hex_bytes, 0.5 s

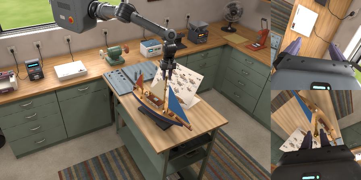R 208 831 1224, 0 100 0, -99 0 -16, 29. L -629 778 2137, -24 94 -25, -66 3 75, 94. Base. Camera 1237, 0 61 79, 100 0 0

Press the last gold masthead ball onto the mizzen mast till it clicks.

5E79016EC7E980281DB23800800800800800800000800800800
